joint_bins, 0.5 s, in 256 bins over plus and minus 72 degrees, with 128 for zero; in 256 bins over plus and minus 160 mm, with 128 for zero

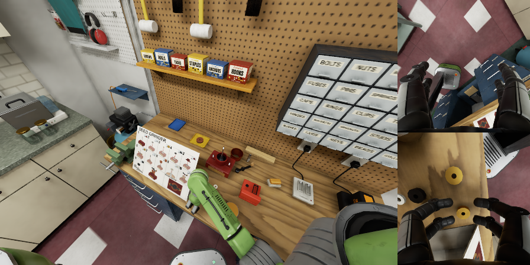R joints -30 -33 61 71 43 -124 -60, 364 -31 23, 0 0 -100, -69 73 0, 33, tips 19 -25 131, 18 25 130, -18 24 131, -18 -25 131. L joints 78 7 89 18 118 150 -131, 179 668 256, 0 0 -100, 99 15 0, 126, tips 18 74 147, 18 -74 147, -18 -74 147, -18 74 147. Torso joints 827. Base. Head -6 44. Camera 113 -6 797, 71 -7 -70, -10 -99 0

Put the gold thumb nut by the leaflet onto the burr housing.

128 130 122 127 123 137 124 69 128 128 128 128 128 128 128 128 128 128 128 128 128 128 128 128 128 128 128 255 128 128 128 128 128 128 128 128 128 128 128 128 128 128 128 128 128 128
